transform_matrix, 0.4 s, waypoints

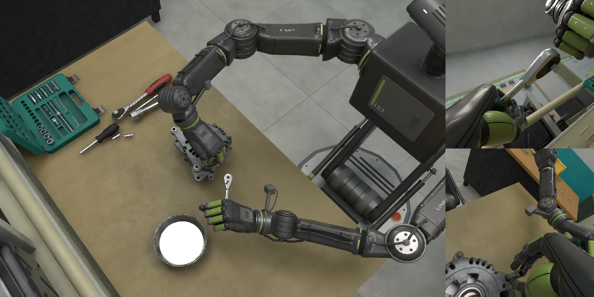R 527 -271 895, 1 -2 -100, -19 98 -2, 10, tips 15 34 124, 24 60 125, 6 59 125, -10 43 56, -22 42 51. L 666 -146 912, 74 -58 -34, -22 28 -94, 0, tips 26 -67 106, 21 -44 62, 5 -40 64, -10 -36 59, -18 -33 50. Camera 855 181 1968, -30 -37 -88, -76 65 -1
right matrix: -0.981 -0.193 0.014 0.527 -0.193 0.981 -0.017 -0.271 -0.011 -0.019 -1.000 0.895; gripper: 0.010; thumb: 0.015 0.034 0.124; index: 0.024 0.060 0.125; middle: 0.006 0.059 0.125; ring: -0.010 0.043 0.056; little: -0.022 0.042 0.051
left matrix: -0.637 -0.215 0.740 0.666 -0.767 0.276 -0.580 -0.146 -0.079 -0.937 -0.341 0.912; gripper: 0.000; thumb: 0.026 -0.067 0.106; index: 0.021 -0.044 0.062; middle: 0.005 -0.040 0.064; ring: -0.010 -0.036 0.059; little: -0.018 -0.033 0.050

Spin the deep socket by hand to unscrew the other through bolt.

right matrix: -0.808 0.589 0.015 0.525 0.589 0.808 -0.003 -0.270 -0.014 0.006 -1.000 0.898; gripper: 0.020; thumb: 0.015 0.029 0.124; index: 0.024 0.064 0.125; middle: 0.006 0.064 0.125; ring: -0.010 0.041 0.063; little: -0.021 0.039 0.057
left matrix: -0.637 -0.218 0.740 0.665 -0.767 0.276 -0.579 -0.146 -0.078 -0.936 -0.343 0.913; thumb: 0.027 -0.084 0.091; index: 0.020 -0.040 0.061; middle: 0.005 -0.040 0.063; ring: -0.012 -0.038 0.057; little: -0.016 -0.036 0.049
